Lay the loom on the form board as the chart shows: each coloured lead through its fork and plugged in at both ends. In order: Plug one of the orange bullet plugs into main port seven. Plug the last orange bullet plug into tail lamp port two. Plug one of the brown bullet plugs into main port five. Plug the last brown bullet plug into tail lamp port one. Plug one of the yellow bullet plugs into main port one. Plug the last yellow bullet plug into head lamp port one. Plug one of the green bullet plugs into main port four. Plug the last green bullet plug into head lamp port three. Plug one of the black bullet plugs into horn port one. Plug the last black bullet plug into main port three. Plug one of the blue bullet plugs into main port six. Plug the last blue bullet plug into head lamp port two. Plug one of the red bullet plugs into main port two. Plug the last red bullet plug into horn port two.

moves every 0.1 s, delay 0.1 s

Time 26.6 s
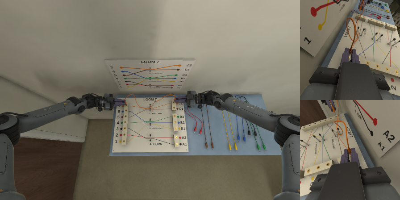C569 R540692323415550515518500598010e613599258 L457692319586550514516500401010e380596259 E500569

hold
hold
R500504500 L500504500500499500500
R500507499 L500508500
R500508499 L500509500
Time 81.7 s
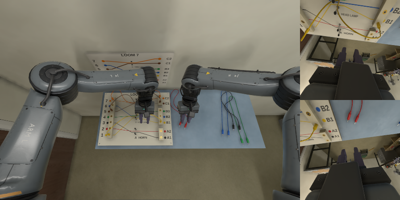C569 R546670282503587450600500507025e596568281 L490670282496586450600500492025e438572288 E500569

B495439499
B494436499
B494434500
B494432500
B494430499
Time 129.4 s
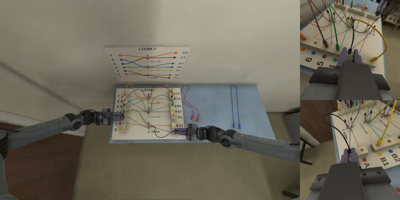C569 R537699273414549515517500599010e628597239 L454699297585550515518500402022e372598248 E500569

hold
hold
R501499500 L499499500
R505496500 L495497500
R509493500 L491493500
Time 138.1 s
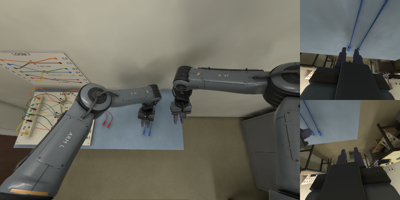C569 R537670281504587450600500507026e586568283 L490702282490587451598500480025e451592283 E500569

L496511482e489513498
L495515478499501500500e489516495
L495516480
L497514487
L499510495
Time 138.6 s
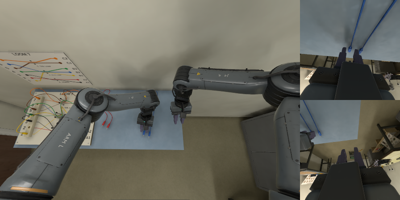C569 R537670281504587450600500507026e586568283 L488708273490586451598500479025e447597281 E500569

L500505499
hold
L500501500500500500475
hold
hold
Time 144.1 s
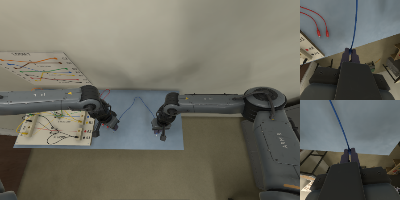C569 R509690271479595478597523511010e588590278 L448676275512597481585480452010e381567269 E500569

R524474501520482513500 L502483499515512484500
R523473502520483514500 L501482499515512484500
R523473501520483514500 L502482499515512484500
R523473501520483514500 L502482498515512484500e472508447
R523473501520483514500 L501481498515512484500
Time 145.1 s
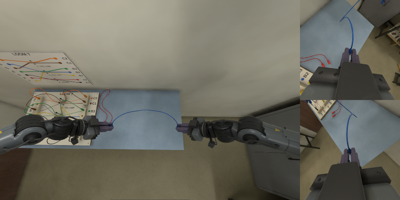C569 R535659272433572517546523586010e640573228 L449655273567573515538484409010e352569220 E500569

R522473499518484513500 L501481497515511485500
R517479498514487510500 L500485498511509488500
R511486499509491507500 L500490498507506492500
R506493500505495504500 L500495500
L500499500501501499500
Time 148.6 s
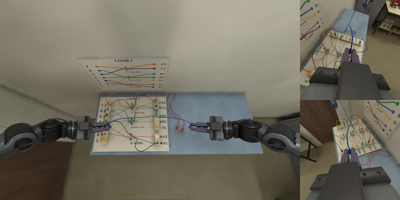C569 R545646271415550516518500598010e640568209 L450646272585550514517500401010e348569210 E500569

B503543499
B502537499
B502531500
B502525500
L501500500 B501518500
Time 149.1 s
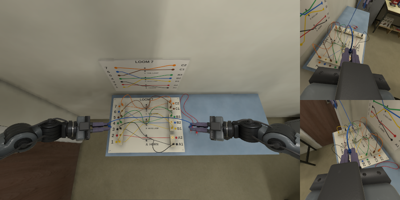C569 R545646271415550515518500598010e643568209 L450646272585550514517500401010e351569210 E500569

B500511499
hold
hold
hold
hold
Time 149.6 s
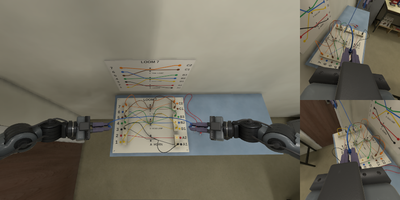C569 R545646271415550516518500598010e643568209 L450646272585550514517500401010e351569210 E500569

hold
hold
hold
R500503500 L500503500
R500506499 L500507499
R501512498 L501512498
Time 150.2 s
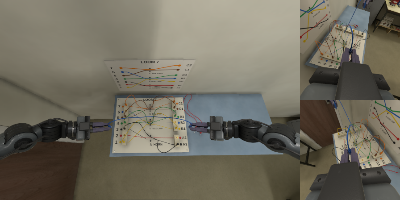C569 R545646271415550516518500598010e643569209 L450646272585550514517500401010e351569210 E500569

R501518498 L501518498
R501525498 L500525498
R501531497 L501530497
R501535497 L501535497
R501538498 L500539498e506517520
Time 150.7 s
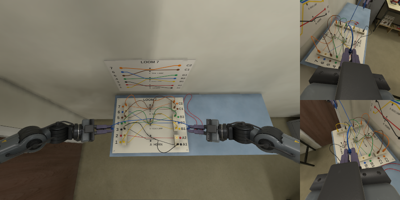C569 R546658270415550515518500598010e643572215 L450658270586550514516500401010e352571218 E500569

R501540500 L500540499
R500540501 L500539501
R499535506 L500534510
R499528513 L500528518
R500517517e491510519 L500517530
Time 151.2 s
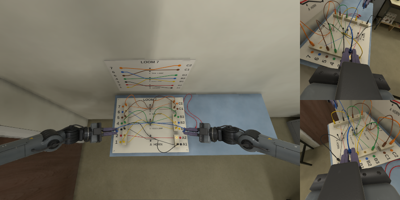C569 R546679271415550515518500598010e638582227 L450679272586550514517500401010e357582230 E500569

R499508517 L500508538
R499504518 L501504542500499501500
R499503517 L501504543
R499504516500499500500 L501504542e515508524
R498504517 L501505541e516507524
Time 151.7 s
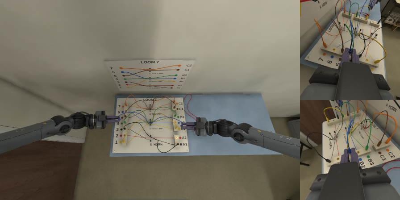C569 R545685280415550515518500598010e634586235 L451685292585550515517500401010e363588242 E500569

R492506517 L506506534e516509521
R488508515 L512508523500499500500e515510516
R488508508 L512507511
R491506502 L509505503
R494503499 L505503500
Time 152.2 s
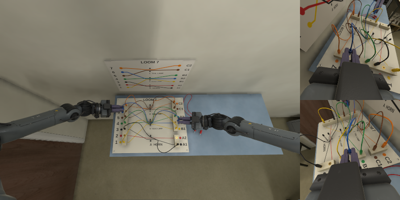C569 R541688288415550514517500599010e630590242 L455688307585550515518500402010e371593252 E500569

hold
hold
hold
R501507500 L500507499
R502513500 L500514499
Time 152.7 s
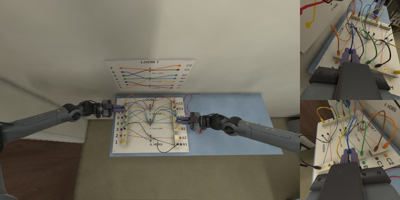C569 R540689288415550515517500599010e629591242 L456689307585550516518500402010e372593252 E500569

R501514500 L501514499
R500511501 L501511500
R500509501 L500509500
R500506500 L499506500
R500503499 L500504500
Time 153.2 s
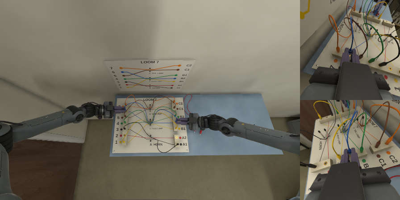C569 R540696288414550514517500599010e627595244 L457696307585550516518500402010e375598253 E500569

R500502500
hold
hold
R500505500 L500505499
R501508500 L499509499
R501510500 L499510499
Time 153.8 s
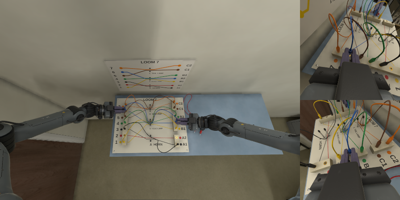C569 R540696288414550514517500599010e626596244 L457696307585550516518500402010e376599253 E500569

R502510500 L499511499500500501500
R501510500
L499507499
hold
hold
R501502500 L499503499
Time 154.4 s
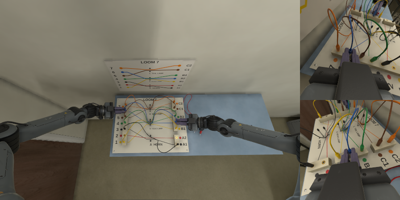C569 R540699288414548514516500599010e625598244 L457699307586548515517500402010e377601253 E500569

R500499500 L500500499
hold
R500500500
L500501499
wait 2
R500501500500500500512 L500501499500500500512
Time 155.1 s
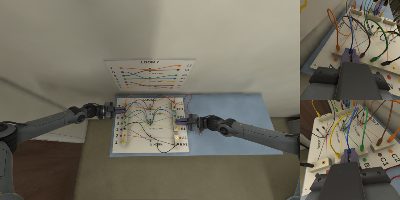C569 R540699288415550515517500599010e625597244 L457698307585550516518500402010e376600253 E500569

hold
hold
hold
hold
hold
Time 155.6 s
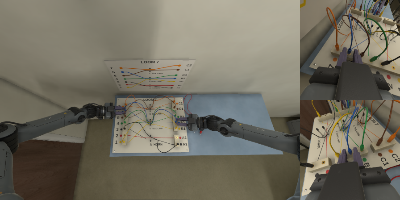C569 R540699288415550515517500599022e625598244 L457699307585550516518500402022e376600253 E500569

R503498500 L498498501
R507495500 L493495500
R512489500 L488490500
R517483500499501499500e512482494 L483485500499500501500
R517474501495504496500 L485476499496498504500
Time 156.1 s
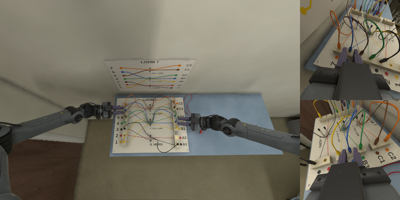C569 R544695288415550515517500599022e627595243 L453696307585550516518500402022e374598252 E500569

R510463501490508491500 L491466496493495508500e479464492
R503459499486511488500 L497460494489492512500e480460491
R499461498484513486500 L501461492487490515500e484464491
R498468498483514484500 L506467490485489517500e492471498
R498479498482514484500 L511477489484489517500e502479510
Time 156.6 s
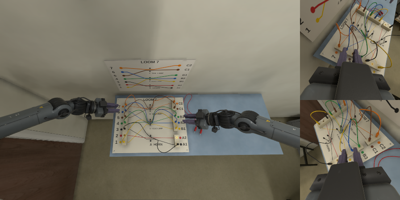C569 R547675287430570516538517591022e636578235 L450676304570569516533488406022e364580247 E500569

R497488498482514484500 L514486489484489518500
R496495498482514484500 L517493488484489519500
R495499497482514484503 L518498487484488518500
R495501497482515483500 L519501487484488518500
R495502497482515483500 L520501487484489519503
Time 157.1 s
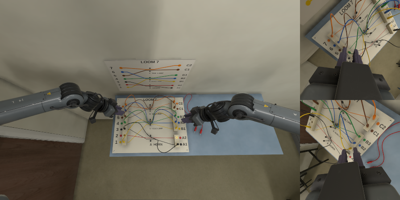C569 R545671286458590504567528569022e632573245 L458671297540591504559477422022e371572259 E500569

R494500498482515484500e467493543 L520500487485488519500
R494500496482514484500 L520500486485488518500
R494500495482514483500 L519500485484488518500
R494499495482515483500 L520499484484488519500e560497530
R494498495482515484500 L521499484484489518500e563494526
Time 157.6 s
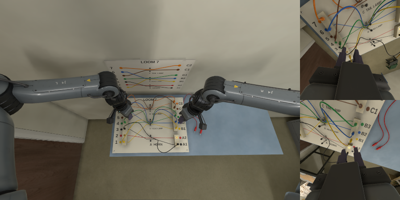C569 R543671284483597482589523540025e614571267 L467671290511598484579481442025e397571279 E500569

R494498495483514484500e459498526 L520498485484489518500e564490520
R494498494483513485500e457493525 L519497486485489517500e562490514
R495498496486511487500e462490519 L516498488488491514500e552493507
R497499498491508491500e473492512 L511499492492493510500e536497504
R497500498495505495500 L505499495495496506500e521499502
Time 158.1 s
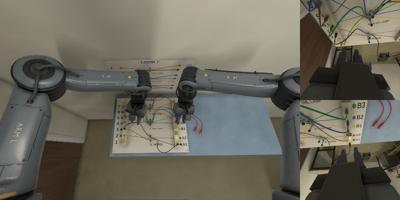C569 R540670281502588453600502509025e592569281 L478670281485588456593498464025e430567289 E500569

L502499498
R500500500499500500500
hold
R500500500
B500497499
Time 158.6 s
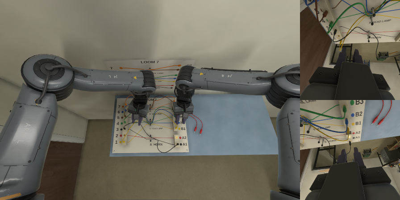C569 R539670281503586450600500506025e589568283 L479670281483587453594500467025e435567289 E500569

B501489498
B502479496
B503468493
B504458491
B505450489
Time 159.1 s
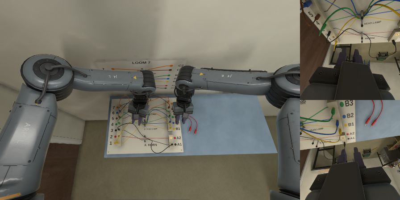C569 R539670281503587450600500506025e589568283 L479670281483587453594500467025e435567289 E500569

B506443488
B506439487
B506437487
B505436487
B505437487
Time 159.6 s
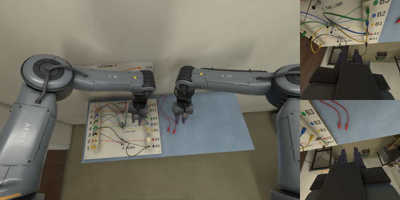C569 R539670281503587450600500506025e589568283 L479670281484587453594500467025e435567289 E500569

B505440487
B505445488
B505452490
B504461492
B503471494
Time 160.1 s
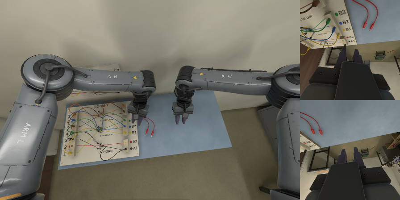C569 R539670281503587450600500506025e586568283 L479670281484587453594500467025e432567288 E500569

B502482496
B501492498
hold
hold
hold
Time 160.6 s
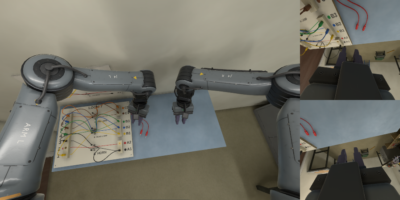C569 R539670281503587450600500506025e589568283 L479670281483587453594500467025e435567289 E500569

hold
L502508501
L504517501
L506527501500499500500
L508534503
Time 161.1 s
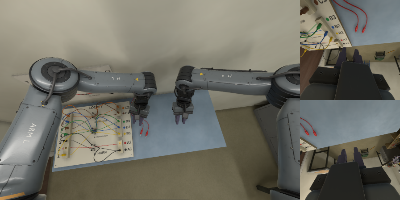C569 R539670281503587450600500506025e589568283 L480675281484587453594500467025e437569289 E500569

L509538503
L509538503500499500500
L508537503
L508534503
L507527502
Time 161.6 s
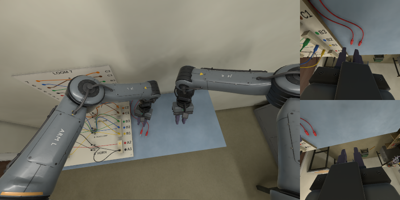C569 R539670281503587450600500506025e589568283 L484693283484586452595500469025e448584285 E500569

L505518501
L501509501501499500500
L500502501
hold
hold
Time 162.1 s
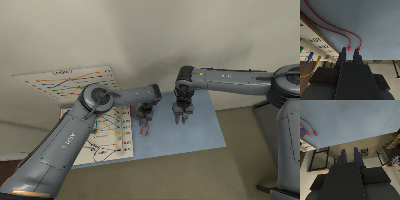C569 R539670281503587450600500506025e589568283 L487702283485586452595500469025e454591282 E500569

L498506491
L494512482
L492515477
L493515480
L496514487
